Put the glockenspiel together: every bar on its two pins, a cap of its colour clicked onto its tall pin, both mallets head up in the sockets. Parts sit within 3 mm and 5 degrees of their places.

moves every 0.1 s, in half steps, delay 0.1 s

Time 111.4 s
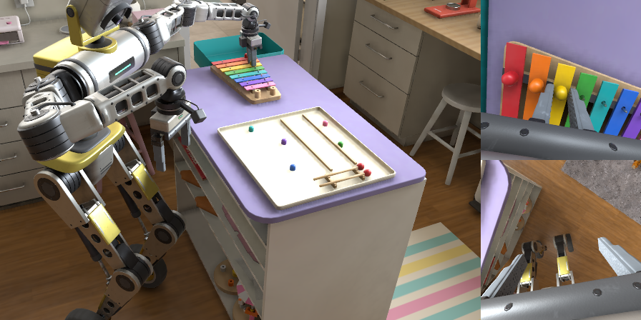C534 R466674509500600500459500409110e412630462 L521720743508600503539500408023e457653703

L500474500
L508464484
L521462459502500496500e482506505
L536474433503500495500e485508504
L547490409503500495500e497504501
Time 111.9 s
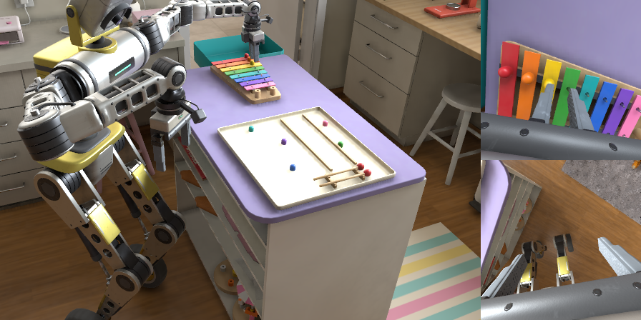C534 R466674509500600500459500409110e412630462 L526712735511599504539500408023e454654704

L554502395503500495500e510498498
L557504392503498493500
L557502392502498492500
L556502391502500492500
L556504391502500492500
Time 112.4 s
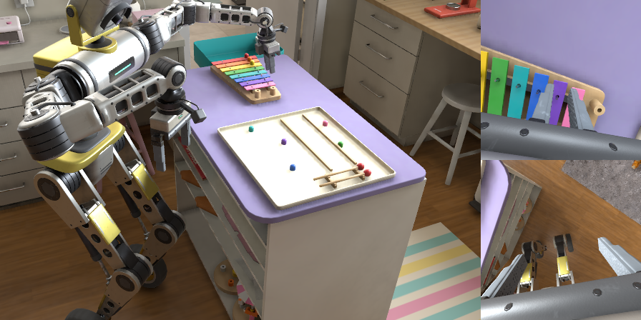C534 R466674509500600500459500409110e412630462 L541712705517598508540500408023e460652702

L557504394503500493500
L557502394503500495500
L556502391502500492500
L555502393502500492500
L557502394503500493500e570480449
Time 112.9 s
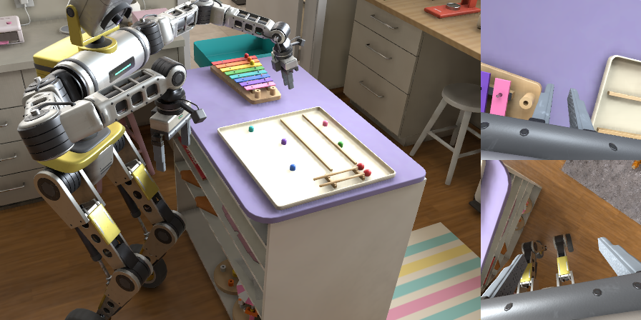C534 R466674509500600500459500409110e412630462 L555713678523597510540500408023e473648696

L557502394503500493500e575478440
L557502392502500492500
L557502394502500492500
L555502393503500493500
L556502391503500493500
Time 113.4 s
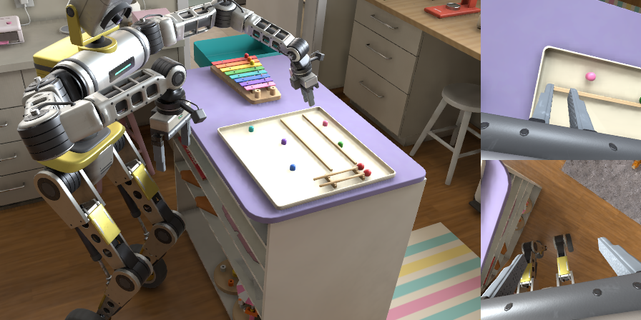C534 R466674509500600500459500409110e412629462 L572714645530594513540500408023e496644674

L556502391503500493500
L557502394503500493500
L557502394504500491500
L551506400502500492500
L544514412501500494500
